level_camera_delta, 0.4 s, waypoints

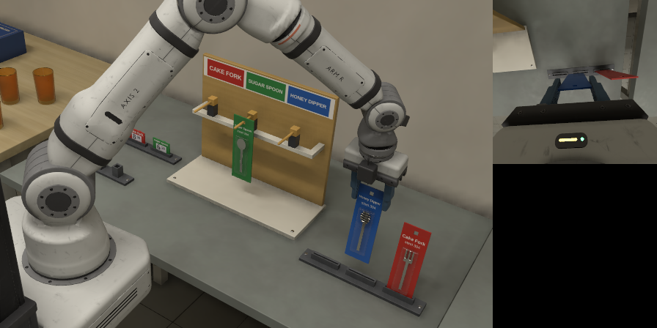R 285 729 1005, 10 99 14, 83 0 -56, 55. Camera 933, 3 55 83, 100 -5 0

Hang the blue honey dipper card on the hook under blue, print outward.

R378492581506500496497
